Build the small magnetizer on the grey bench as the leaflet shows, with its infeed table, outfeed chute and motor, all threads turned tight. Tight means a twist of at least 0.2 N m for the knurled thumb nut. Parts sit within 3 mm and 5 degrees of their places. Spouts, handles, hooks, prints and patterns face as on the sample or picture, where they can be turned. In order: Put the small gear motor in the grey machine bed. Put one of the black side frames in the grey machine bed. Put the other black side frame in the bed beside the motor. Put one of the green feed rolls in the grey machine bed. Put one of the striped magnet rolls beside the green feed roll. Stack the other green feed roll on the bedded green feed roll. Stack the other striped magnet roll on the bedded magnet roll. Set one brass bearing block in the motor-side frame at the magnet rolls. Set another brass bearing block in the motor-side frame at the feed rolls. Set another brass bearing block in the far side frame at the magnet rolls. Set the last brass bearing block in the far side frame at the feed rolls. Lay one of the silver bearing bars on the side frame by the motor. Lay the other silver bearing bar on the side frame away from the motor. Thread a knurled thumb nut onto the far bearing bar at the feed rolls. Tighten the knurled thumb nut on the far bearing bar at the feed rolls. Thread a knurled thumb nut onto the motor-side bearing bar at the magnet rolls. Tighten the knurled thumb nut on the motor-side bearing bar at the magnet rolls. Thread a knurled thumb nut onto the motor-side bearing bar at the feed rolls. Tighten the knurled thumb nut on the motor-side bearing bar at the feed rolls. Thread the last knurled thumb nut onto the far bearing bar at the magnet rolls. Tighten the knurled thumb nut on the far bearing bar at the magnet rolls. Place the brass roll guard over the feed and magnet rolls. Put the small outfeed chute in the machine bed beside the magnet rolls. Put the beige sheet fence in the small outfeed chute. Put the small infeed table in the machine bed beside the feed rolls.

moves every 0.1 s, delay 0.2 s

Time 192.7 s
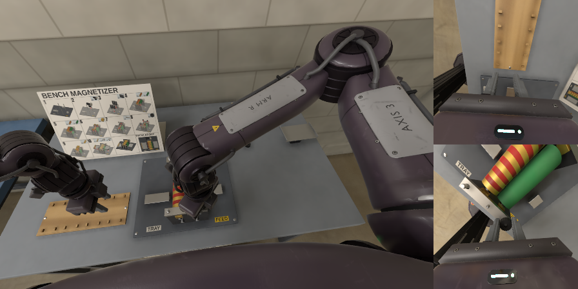C554 R491638291500600500552500585025e554541317 L412647296500600500487500599032e372549242

hold
R503500500500499500511
hold
hold
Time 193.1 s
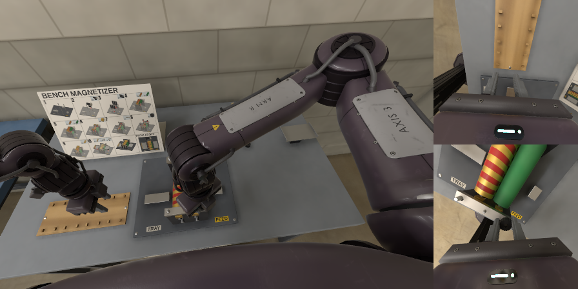C554 R491638291500600500573500568025e555543317 L412647296500600500487500599032e372549242

R502500499
R501500498500496500500
R500499498500479500500e497492499
R500499499500460500500
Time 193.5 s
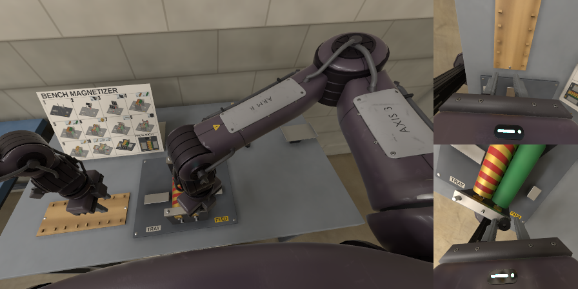C554 R491638291500600500572500569036e554543317 L412647296500600500487500599032e371549241

R501499498500451500500
R501499499500449500500e496487498
R501500499499449500500
R501500499499450500500
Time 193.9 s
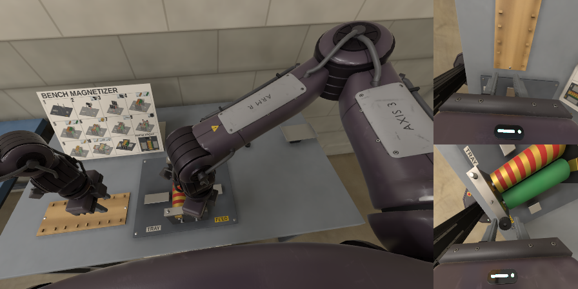C554 R491638291501600500521500598036e553539316 L412646296500600500487500599032e372549241

R501500499500450500500e496486497
R501499499500449501500
R501499499500449500500
R501499499500449500500e494486495
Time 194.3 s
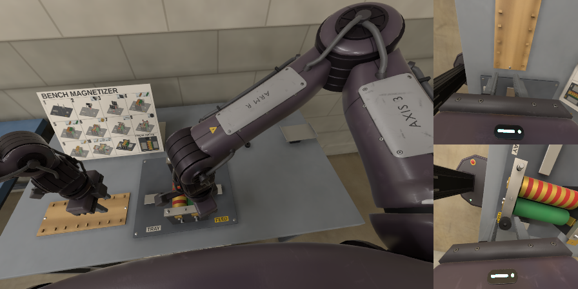C554 R491638291501600500447500585036e551534315 L412647296500600500487500599032e371549241

R502499500500450500500
R501499499500450500500
R501500499499450500500e493486494
R501500499499449500500
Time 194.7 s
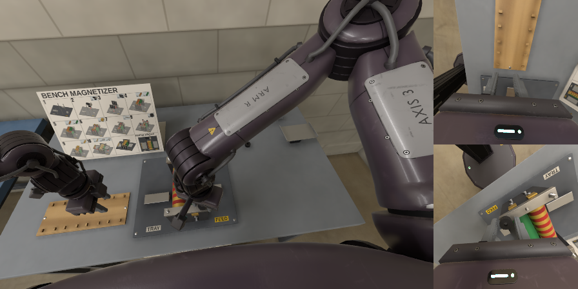C554 R491638291501600500403501524036e549527313 L412646296500600500487500599032e372549241

R501499499500449501500
R501499499500450501500
R502499499500450500500e491486492
R501500499500450500500
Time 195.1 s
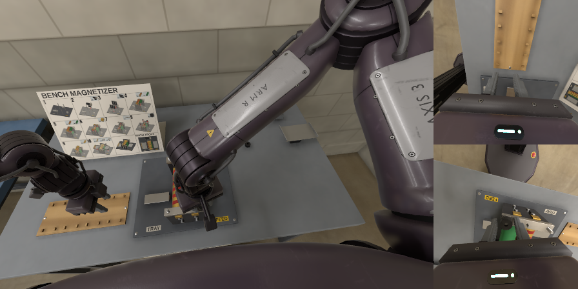C554 R491638291501600500414500449036e546522310 L412646296500600500487500599032e372549241

R501500499500449500500
R501499499499449500500e491487490
R501499499499450500500
R502499499500450500500
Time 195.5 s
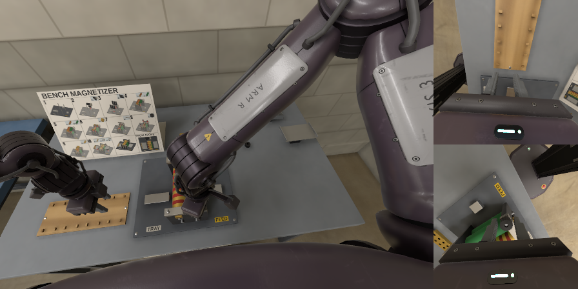C554 R491638291501600500465501406036e542516307 L412647296500600500487500599032e372549241

R501499500500449501500
R501500499500449501500e489488488
R501500499500450500500e493493493
R502499499500454500500e498499498
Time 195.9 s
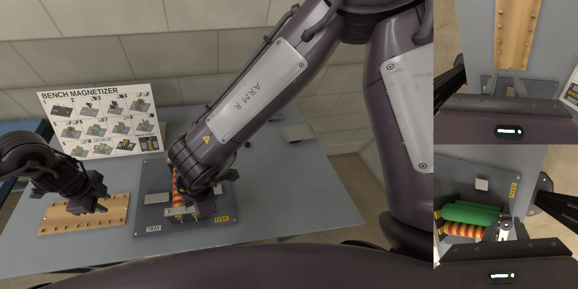C554 R491638292500600500549500413036e538510302 L412647296500600500487500599032e372549241

R501499499499471500500
hold
hold
R501500499500500500464
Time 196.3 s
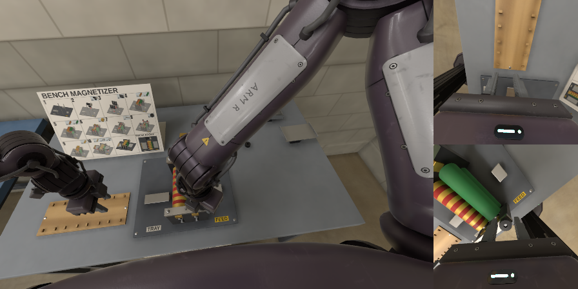C554 R491638291500600500586499450036e537508300 L412647296500600500487500599032e372549241

hold
hold
R501499499
hold
hold
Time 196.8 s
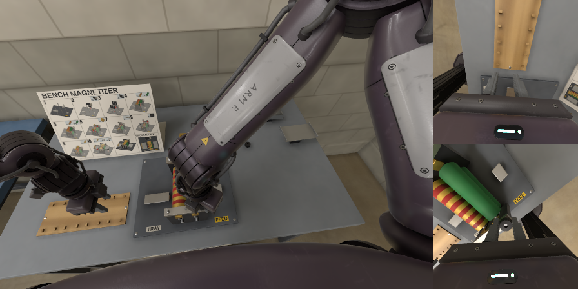C554 R491638291501600500587499451026e536508300 L412647296500600500487500599032e372549241

R501499499501504500500
R501499499501522500500
R501499499501540500500
R501499499501548500500
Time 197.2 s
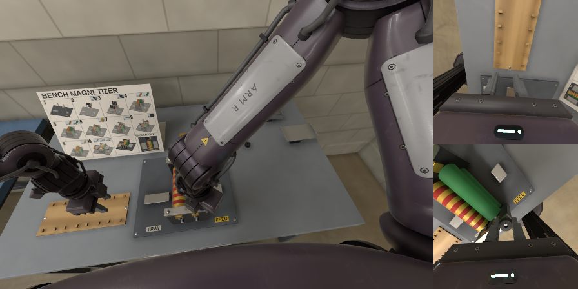C554 R491638291501600500586499449026e536508300 L412647296500600500487500599032e372549241

R501499499501550500500
R501499500501551500500
R501499500501551500500e508512509
R500499500501551500500
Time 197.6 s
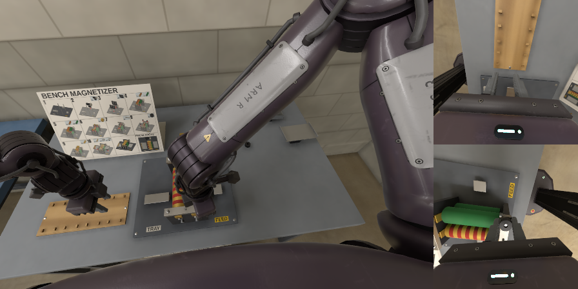C554 R491638291501600499526499403026e541514305 L412647296500600500487500599032e371549241

R500499501501551500500
R500499501501550500500
R501499501501551500500e505512506
R501499501501551500500
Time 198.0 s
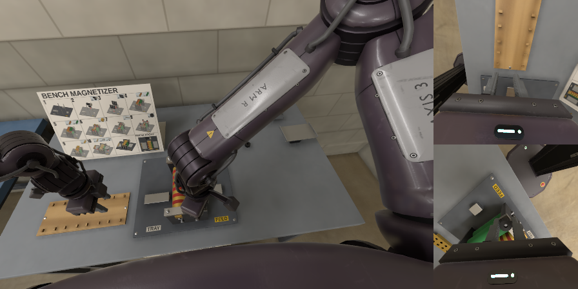C554 R491638291500600499451499413026e545520309 L412646296500600500487500599032e371549241

R501499502501551499500
R501499502501551499500
R501499502501551499500e503511504
R502499502501550499500
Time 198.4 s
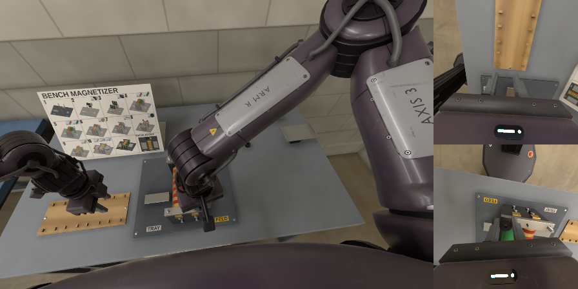C554 R491639291500600499404500472026e548526313 L412647296500600500487500599032e372549242

R502499502501550499500
R502499502501551499500
R503499502501551498500e500511503
R503499502500551498500
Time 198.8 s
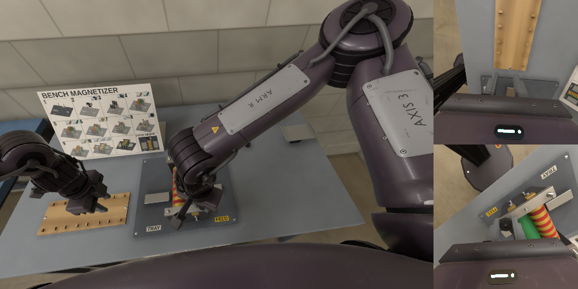C554 R491638291499600499407500538026e551532315 L412646296500600500487500599032e372549242

R503499501500551499500
R503499501500550499500e502509502
R503499501500550499500
R503499501500551499500e499499500
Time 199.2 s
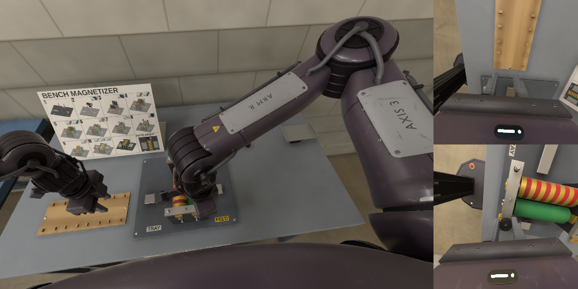C554 R491638291499600500470500595026e554538316 L412647296500600500487500599032e372549242

R503500500500551499500e496496499
R503500500500550499500
R503500500500547499500
R503499500499529499500
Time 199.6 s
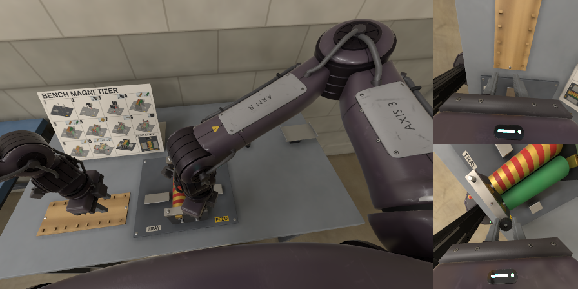C554 R491639291500600500545500590026e553539316 L412647296500600500487500599032e372549242

R503499499499510499500
hold
hold
R503499499500500499510
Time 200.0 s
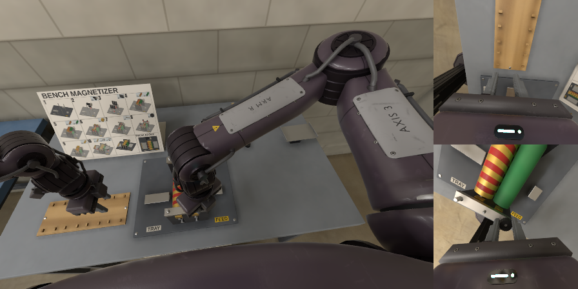C554 R491639291500600500573500568026e554542317 L412647296500600500487500599032e372549241

hold
hold
R502499499500499500500
R501500499500495500500
R500500498500478500500
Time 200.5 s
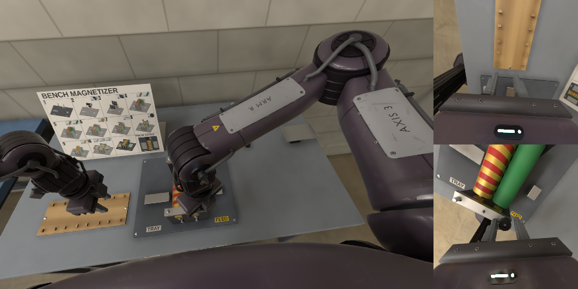C554 R491638291501600500574500567036e554542317 L412647296500600500487500599032e372549241

R500500498500459500500e495489498
R501499499500451500500
R502499499500450500500
R502500499499449500500e496487497
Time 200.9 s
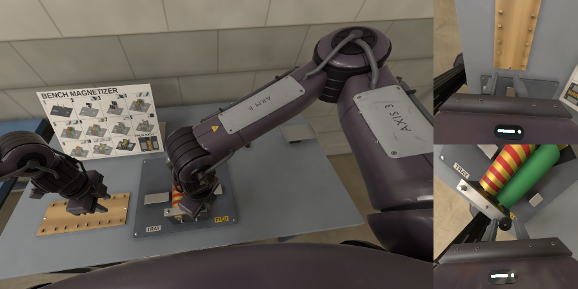C554 R491639291501600500548500588036e553540316 L412647296500600500487500599032e371549241

R501500499499449500500
R500499500500450500500
R501499499500450500500e494486496
R501499499500449501500
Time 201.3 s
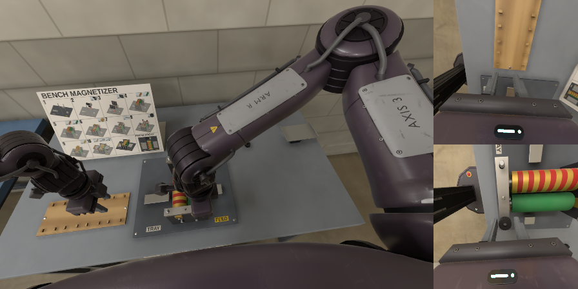C554 R491639291501600500473501596036e551534315 L412646296500600500487500599032e371549241

R501499499500449501500
R502500499500450500500e493486494
R502500499500450500500
R501499499500449500500
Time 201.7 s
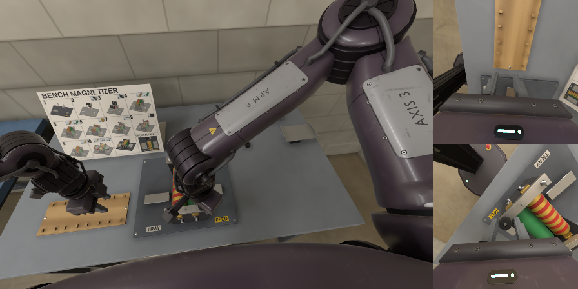C554 R491639291500600500414500550036e549529313 L412647296500600500487500599032e372549241

R501499499500449500500e492486493
R501499499500450500500
R501499499499450500500
R501500499499450500500e492487492
